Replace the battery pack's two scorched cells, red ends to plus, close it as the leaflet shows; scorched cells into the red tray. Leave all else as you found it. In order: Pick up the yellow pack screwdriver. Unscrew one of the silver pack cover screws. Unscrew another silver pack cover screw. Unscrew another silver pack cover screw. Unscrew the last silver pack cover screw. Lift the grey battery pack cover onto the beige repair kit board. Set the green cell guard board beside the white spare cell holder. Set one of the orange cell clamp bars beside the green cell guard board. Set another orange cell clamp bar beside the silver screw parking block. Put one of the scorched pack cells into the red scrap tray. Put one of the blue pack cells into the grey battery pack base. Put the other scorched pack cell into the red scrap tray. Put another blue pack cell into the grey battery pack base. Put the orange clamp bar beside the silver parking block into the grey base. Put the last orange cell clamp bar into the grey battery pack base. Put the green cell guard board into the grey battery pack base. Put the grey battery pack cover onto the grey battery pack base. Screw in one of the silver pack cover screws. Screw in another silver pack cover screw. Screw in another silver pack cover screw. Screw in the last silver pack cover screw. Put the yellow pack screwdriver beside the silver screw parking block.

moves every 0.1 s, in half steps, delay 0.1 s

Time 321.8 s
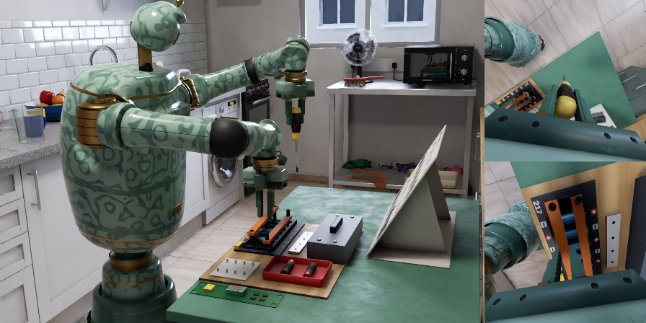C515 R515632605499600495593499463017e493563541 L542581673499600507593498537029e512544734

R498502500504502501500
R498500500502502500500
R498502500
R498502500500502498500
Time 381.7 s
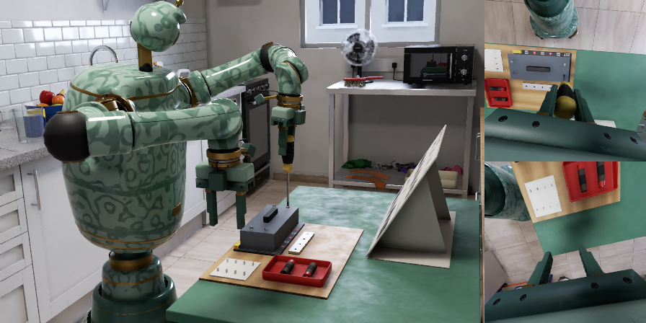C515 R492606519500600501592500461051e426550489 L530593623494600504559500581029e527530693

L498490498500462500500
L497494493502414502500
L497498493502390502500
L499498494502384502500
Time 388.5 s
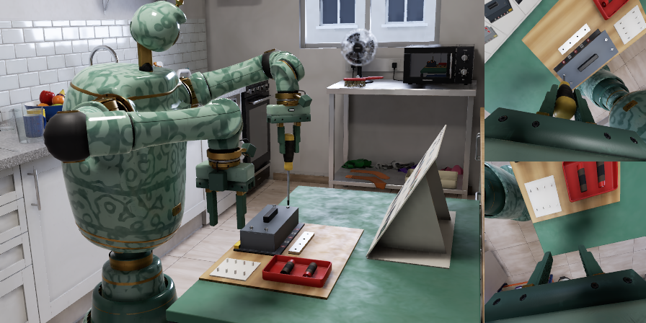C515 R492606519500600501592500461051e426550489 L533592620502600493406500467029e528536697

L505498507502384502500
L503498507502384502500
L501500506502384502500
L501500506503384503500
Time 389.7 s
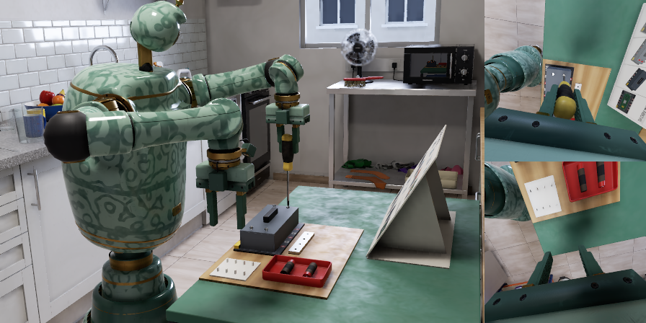C515 R492606519500600501592500461051e426550489 L533592623504600506588499452029e530542693

hold
L500502500
L500506500
L498508502500502500500
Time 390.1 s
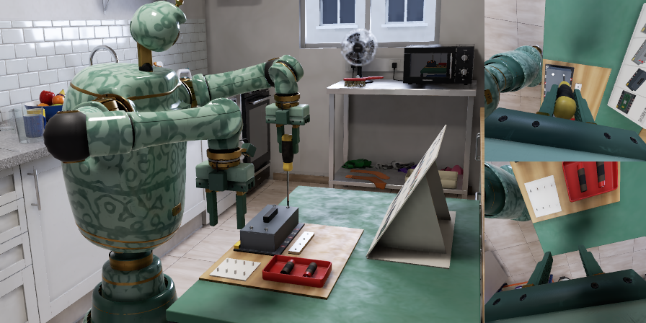C515 R492606519500600501592500461051e426550489 L533592623504600506588500452029e530542693

L500506500500540500500
L505502497498586500500
L503502495498612500500
L501502494498618498500
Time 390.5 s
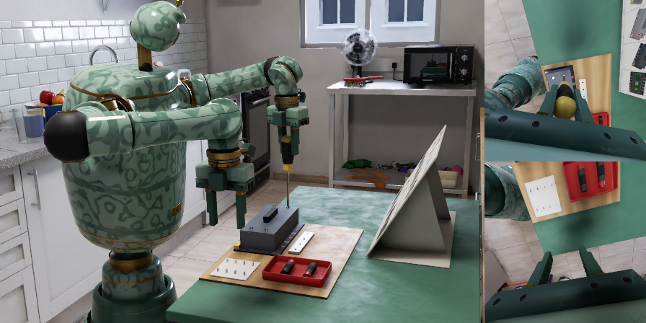C515 R492606519500600501592500461051e426550489 L533593623506600504560500420029e530541693

L499502494498618498500
L499502494498618500500
L497502495500618500500
L495502495500618498500
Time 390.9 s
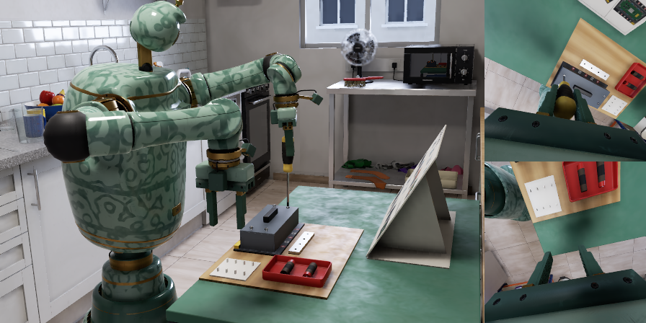C515 R492606519500600501592500461051e426550489 L534593621507600498475500403029e529538695

L495502497500618498500
L494502499500618500500
L494502499500616500500
L492502500500616498500
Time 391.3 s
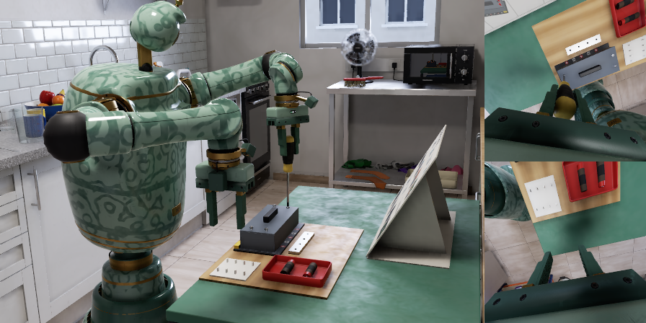C515 R492606519500600501592500461051e426550489 L533593620503600493409500458029e528537697

L491502502500618498500
L493502503500618498500
L493502505501618496500
L493502505501618496500
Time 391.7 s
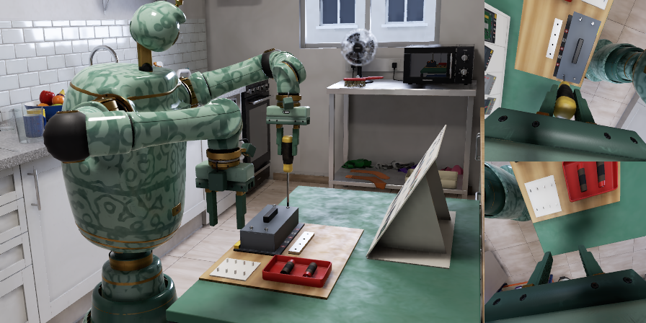C515 R492606519500600501592500461051e426550489 L531593620496600493410500544029e528536697

L495502505501616496500
L496502507501618496500
L498502508499618496500
L500502508499618496500
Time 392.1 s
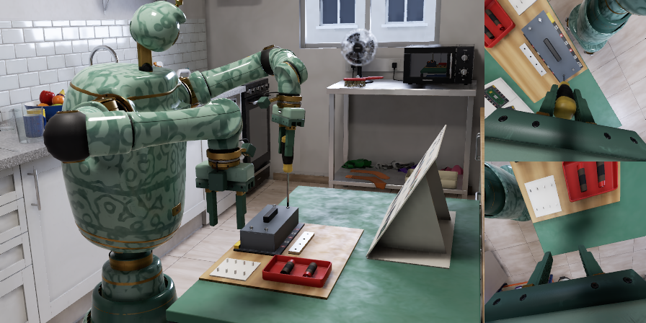C515 R492606519500600501592500461051e426550489 L530593621493600498478500598029e527533695

L501502506499618496500
L501502506499614496500
L501498504498576498500
L500492502500530500500
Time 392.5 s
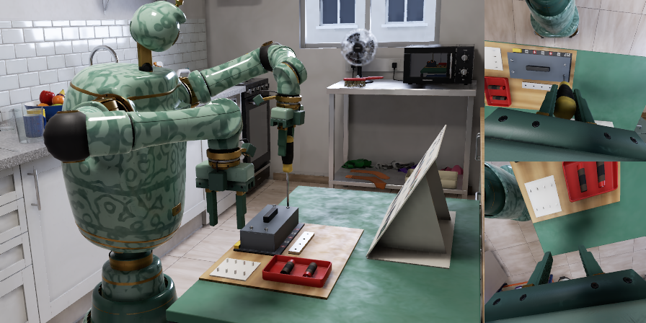C515 R492606519500600501592500461051e426550489 L530593623494600504558500581029e526530693

L500490500500496500500
L497492497500448500500
L497496495500404502500
L497498493502386502500
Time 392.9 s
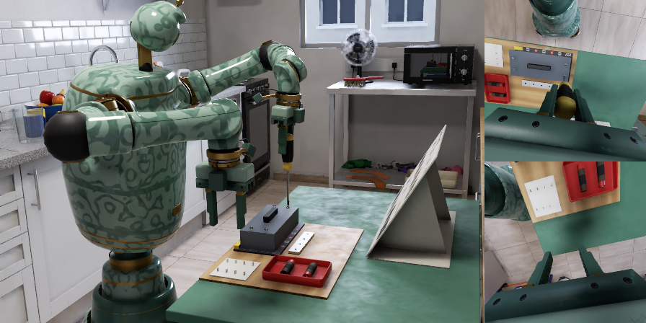C515 R492606519500600501592500461051e426550489 L530592623494600503539500592029e526529693

L500498492502384502500
L502500492502384502500
L503500495500384502500
L505498495500384502500
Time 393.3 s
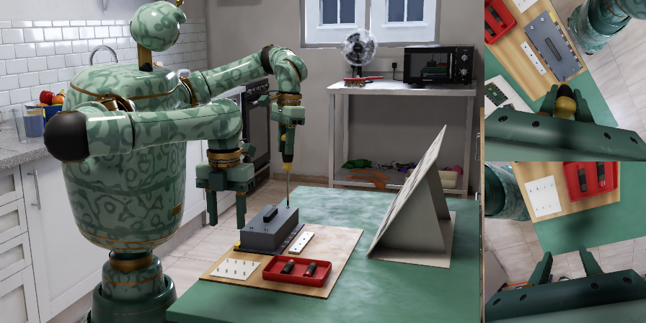C515 R492606519500600501592500461051e426550489 L530592621493600497454499589029e527532695

L505498495502384502500
L507498497502382502500
L506498499502382502500
L506500501502384502500
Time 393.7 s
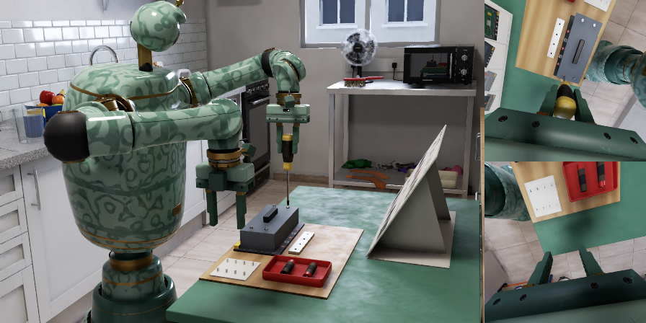C515 R492606519500600501592500461051e426550489 L532592620498600493402500520029e528535697

L507500504502384500500
L507498504502384500500
L505498505502384502500
L503500507502384502500
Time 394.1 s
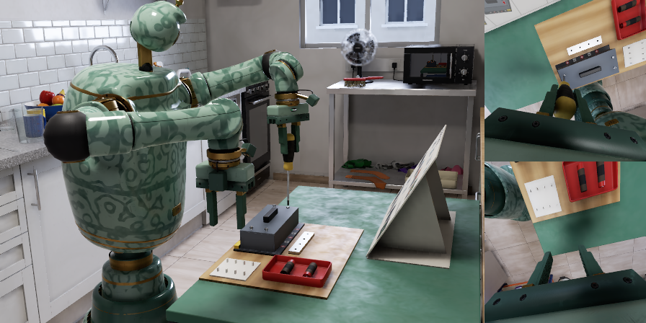C515 R492606519500600501592500461051e426550489 L533592620504600494423500436029e528536697

L500500508502384502500
L500498508502384500500
L498498508502382500500
L496500507502382502500
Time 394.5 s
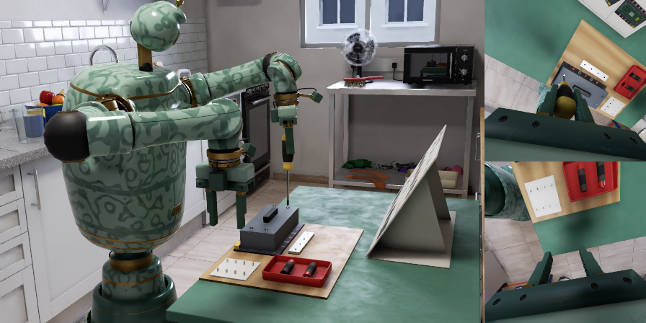C515 R492606519500600501592500461051e426550489 L534592622508600500501500400029e529538695

L494500507502384502500
L495500505502384502500
L493500505502394502500
L495500503502438502500
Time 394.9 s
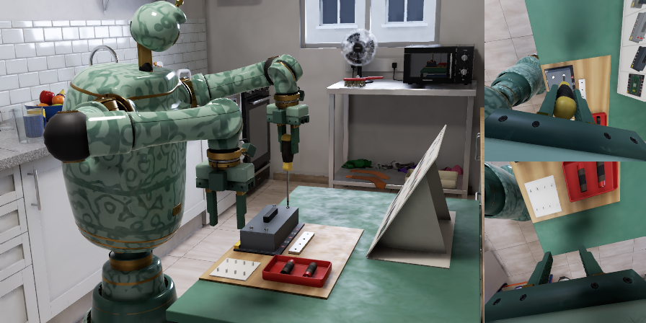C515 R492606519500600501592500461051e426550489 L533592623505600506578500437029e530541693

L498498502500480500500
hold
hold
L500500500
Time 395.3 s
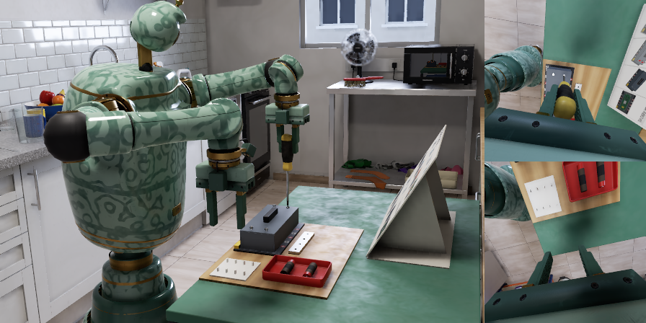C515 R492606519500600501592500461051e426550489 L532592623504600506588500452029e530542693

L500504500
L500508500
L500508500500522500500
L502504498498568500500
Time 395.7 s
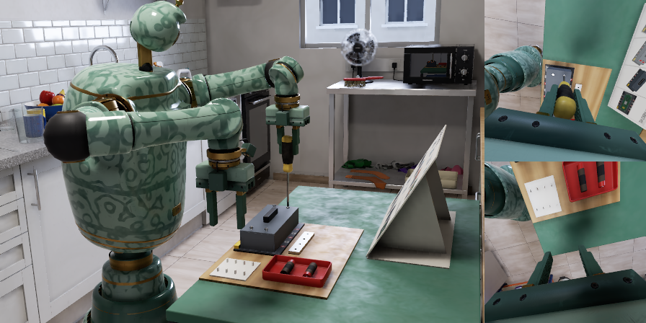C515 R492606519500600501592500461051e426550489 L533593623504600506587500450029e530543693

L505502497498604498500
L503502495498616498500
L500502492498618498500
L499502494498618498500
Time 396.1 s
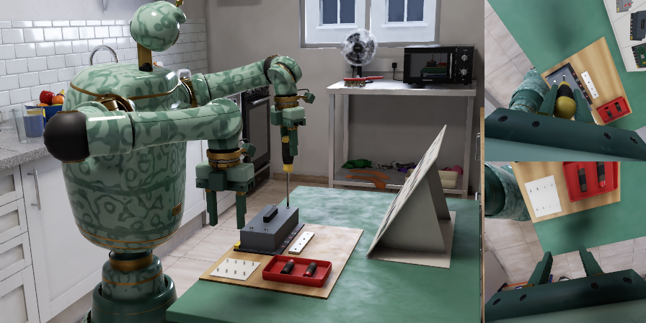C515 R492606519500600501592500461051e426550489 L534593622507600502528500404029e529540694

L497502493498618500500
L497502495500618500500
L495502495500616498500
L495502497500616498500
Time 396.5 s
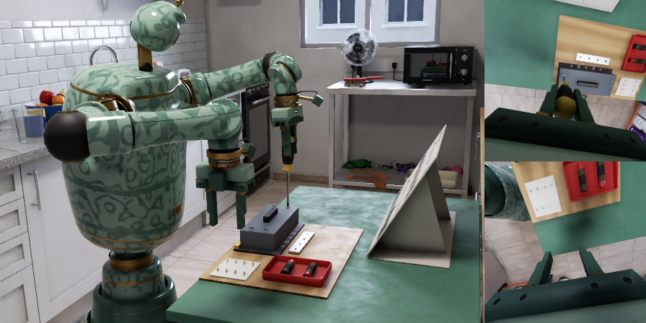C515 R492606519500600501592500461051e426550489 L534593621506600495443500418029e528538696

L494502499500618498500
L494502501500618498500
L492502500500616498500
L491502502501616496500
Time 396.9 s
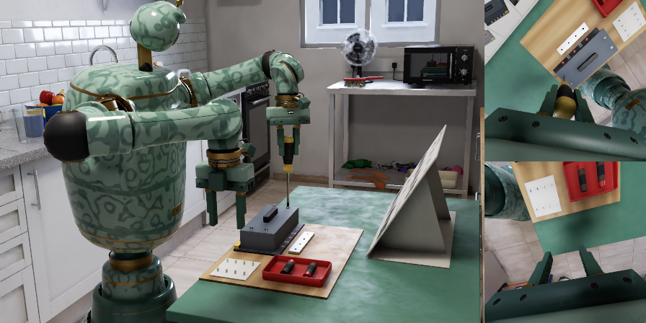C515 R492606519500600501592500461051e426550489 L532593620500600492400500493029e528537698

L493502503501618496500e498484491
L495502505501618496500
L495502505501616496500
L497502505499616496500
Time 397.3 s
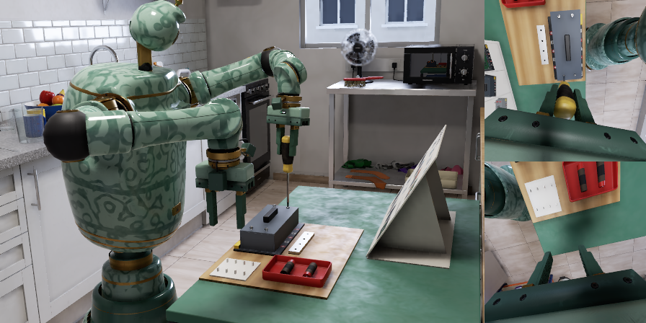C515 R492606519500600501592500461051e426549489 L530593620494600495432500573029e527534697

L498502508499618496500
L498502508499618496500
L501502506499616496500
L501502506499616496500
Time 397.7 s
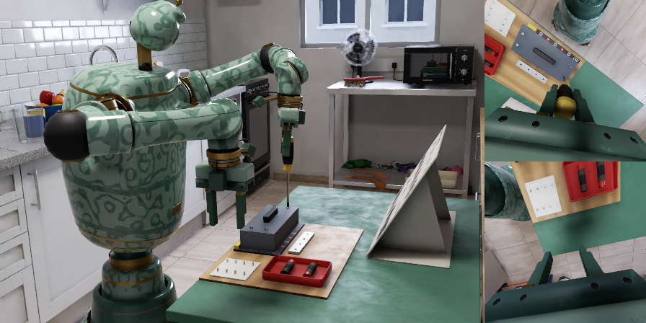C515 R492606519500600501592500461051e426549489 L530593622492600501514500599029e527531694

L501500506499594496500
L499496504498548498500
L500490502
L498490498500466500500
